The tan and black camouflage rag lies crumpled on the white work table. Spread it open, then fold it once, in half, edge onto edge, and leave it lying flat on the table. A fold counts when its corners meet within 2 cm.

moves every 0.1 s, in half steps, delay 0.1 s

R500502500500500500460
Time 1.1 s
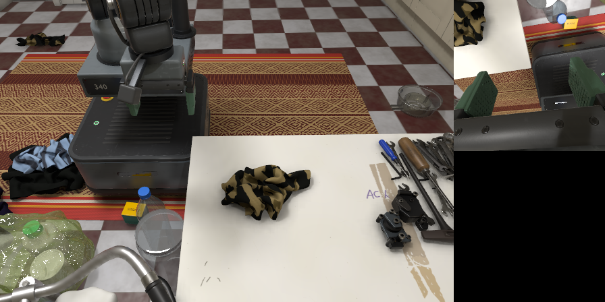C547 R469593361500600500400500499094e435505429

R508518495500504500460
R522544487500512500460
R536570479500518500500
R544586474500520500460
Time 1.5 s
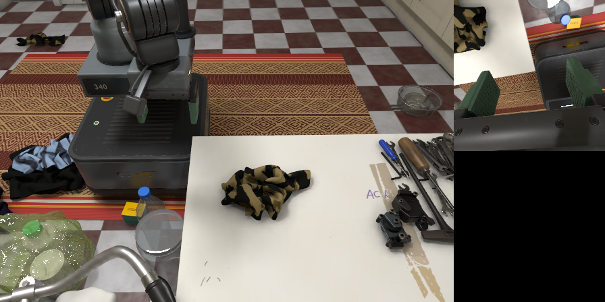C547 R472599359500600500400500504083e437507426

R547592471500522500460
R548594469498524499460
R547590471498524499468
R545588472498522499500
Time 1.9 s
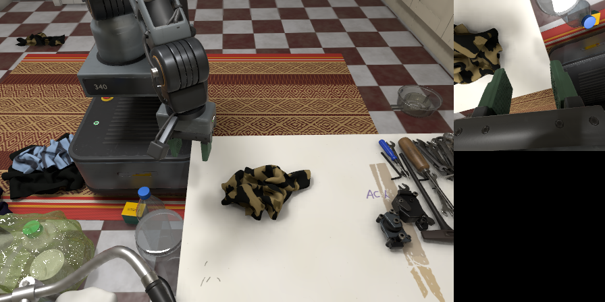C547 R481618353500600500402499521047e446517414

R539576476498518499500
R530560481500514500500
R519538488501510498500
R508518495
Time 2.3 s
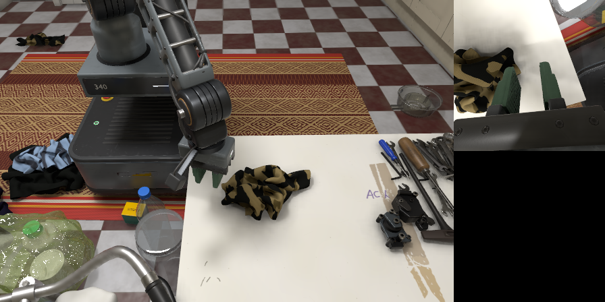C547 R489632349499600501405499533028e453529406

hold
R500502500498500499500
hold
hold
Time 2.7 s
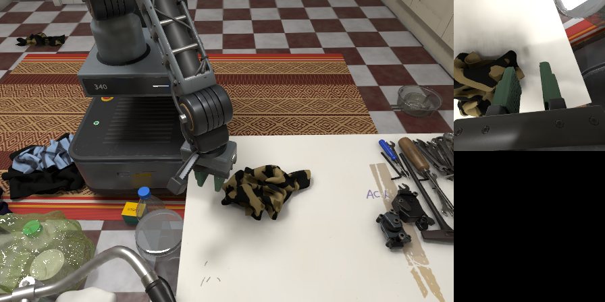C547 R489633348500600500406500534028e454531405

R514502503
R537506510
R538522506
R518540492
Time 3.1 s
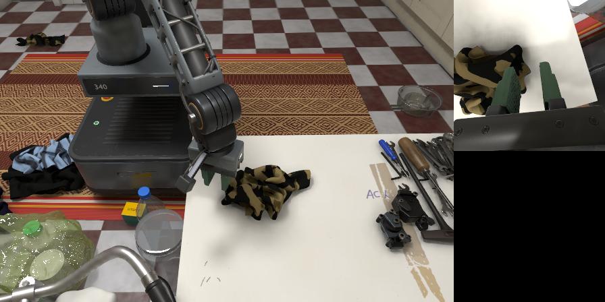C547 R494634350500600500406500534028e456532405

R501538485
R496520492
hold
hold
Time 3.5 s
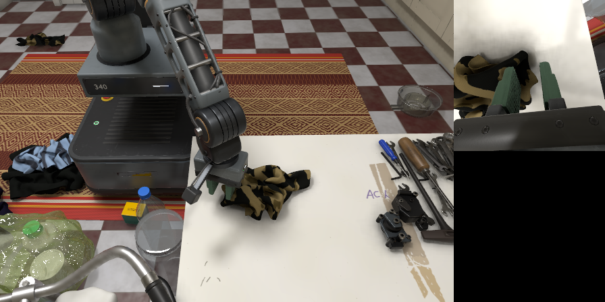C547 R495639348500600500406500534028e458537403

hold
R500516496
R497532490
R495538490
R497532490
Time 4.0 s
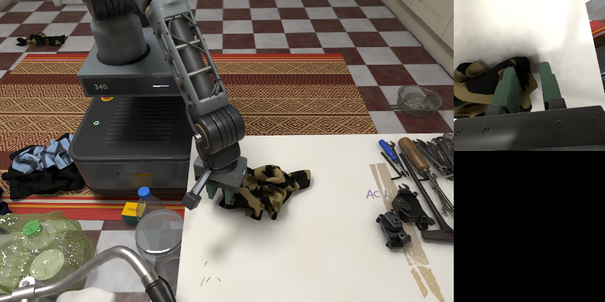C547 R494643347500600500406500534028e458539402

R498520495
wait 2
R500504500
hold
R500508500
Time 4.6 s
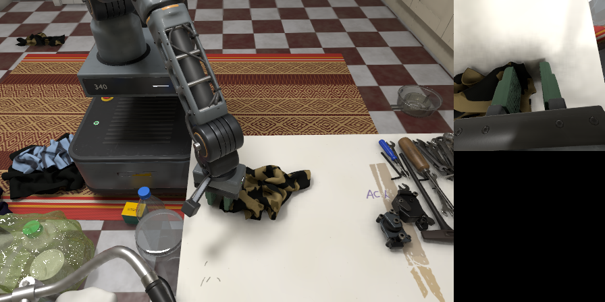C547 R494646346500600500406500534028e458542400

R500512500
R500514500
R500516500
R500502500
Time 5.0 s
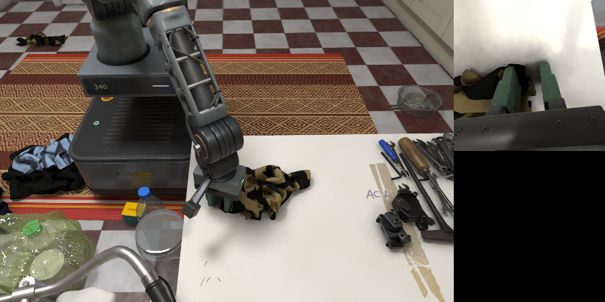C547 R494647345500600500406500534028e459543400

hold
hold
hold
hold
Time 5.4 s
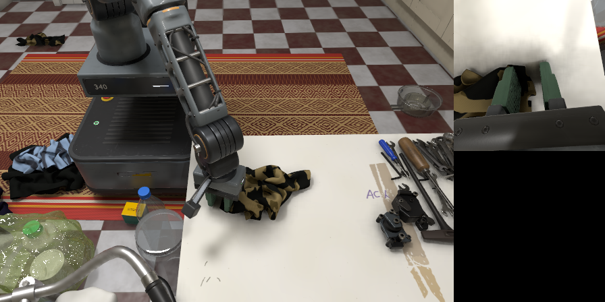C547 R494647345500600500406500534028e459543400

hold
R499504502500500500472
hold
R501504503
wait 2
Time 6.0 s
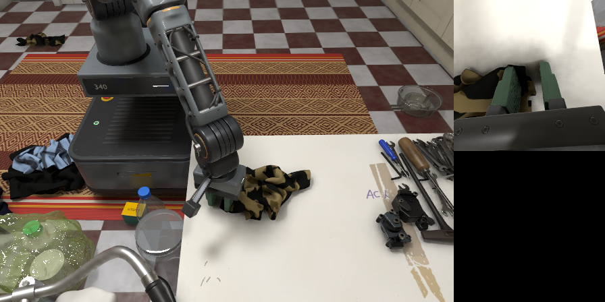C547 R494647346500600499406501534024e459543400

hold
hold
hold
hold
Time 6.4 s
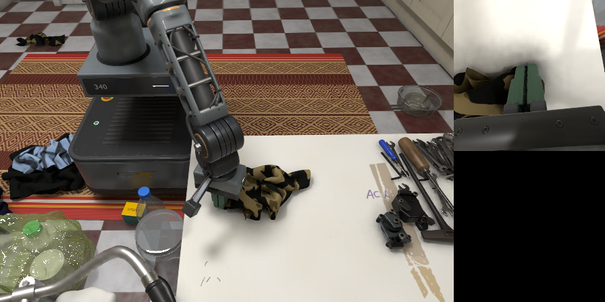C547 R494647346500600500406500534002e459543400

hold
R497504497502498501500
R490494481502486501500
R484484462500472500500
R482480446500456500500
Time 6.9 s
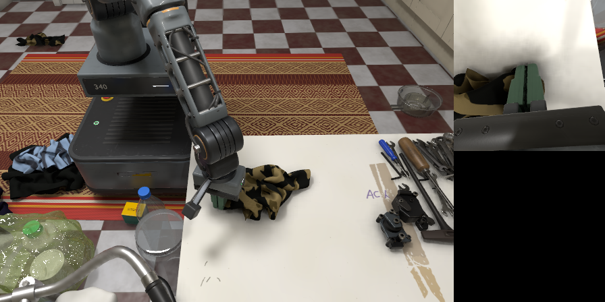C547 R493647344500600500405500530002e458544399

R483482436500446500500
R491490433499438502500
R502494437499434504500
R518496445498430506500
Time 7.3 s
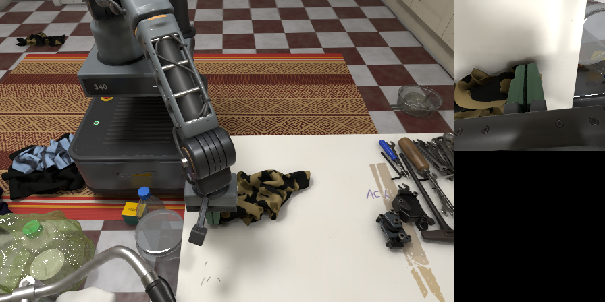C547 R490643332500600500400500493002e455550395

R532496454495430507500
R541496464495430509500
R546496474493432508500
R551494485489432507500
